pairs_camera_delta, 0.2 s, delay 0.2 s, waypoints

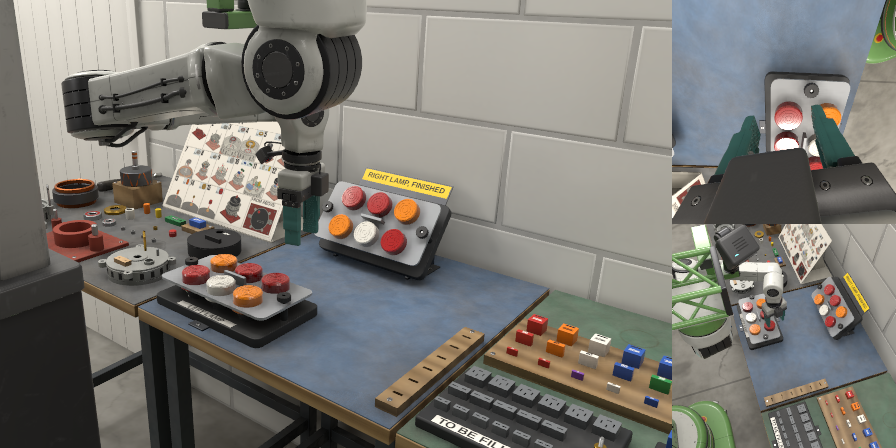R -62 14 1212, -2 94 34, -42 31 -85, 60. Base. Camera 613, 2 -94 -35

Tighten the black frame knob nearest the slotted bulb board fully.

done
